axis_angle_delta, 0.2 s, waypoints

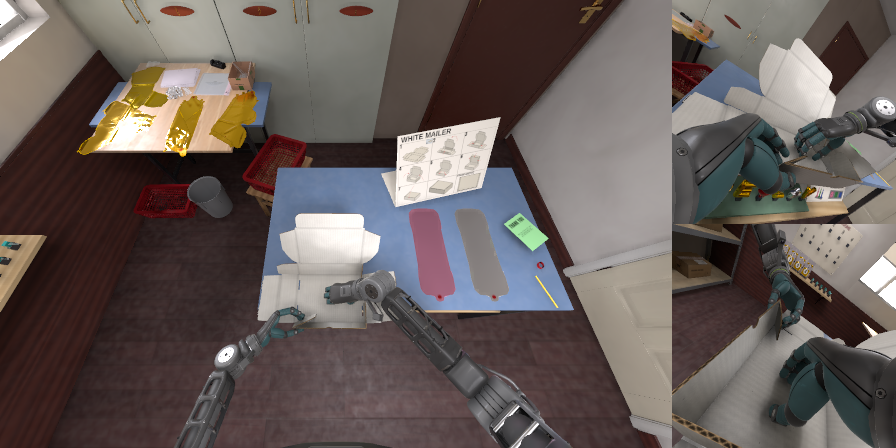R 330 -17 797, 0 -1 -100, 1 100 -1, 41, tips 16 20 124, 22 77 124, 4 75 124, -13 79 122. L 254 120 820, 1 -95 -32, -100 0 -1, 22, tips 15 -31 125, 21 -71 125, 4 -65 126, -13 -63 122. Base. Head 0 64. Camera 223 0 1639, 44 0 -90, 0 -100 0

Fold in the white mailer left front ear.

right position: -0.4 -0.8 -1.7; rotation: -1.00 -0.02 -0.01 2.3; gripper: 4.7; thumb: -0.1 -0.3 0.1; index: -0.1 0.1 0.1; middle: 0.0 0.1 0.1; ring: 0.0 0.0 0.0
left position: -0.4 -0.7 -0.1; rotation: -0.63 0.67 -0.39 0.2; gripper: 1.1; thumb: 0.0 -0.7 -0.2; index: 0.0 0.5 -0.1; middle: 0.0 0.3 -0.1; ring: 0.0 0.1 0.0
base: 0.0 0.0 0.0
